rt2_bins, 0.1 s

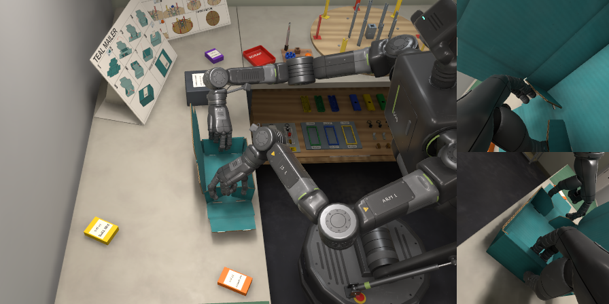R 600 -132 799, 5 11 -99, -15 98 10, 8, tips 15 38 122, 24 62 124, 3 60 124, -10 43 56, -22 42 51. L 591 84 821, 1 19 -98, -99 -11 -3, 71, tips 15 -5 125, 23 -92 125, 6 -90 125, -9 -40 63, -21 -39 58. Base. Camera 664 887 1922, -5 -66 -75, -100 5 2

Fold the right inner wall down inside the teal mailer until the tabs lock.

0 128 128 128 128 128 128 255 128 128 128 128 128 128 128 128 128 128 128 128 128 128 128 127 129 134 128 128 128 49 128 130 128 128 126 128 128 127 127 128 128 128 128 127 129 128 128 128
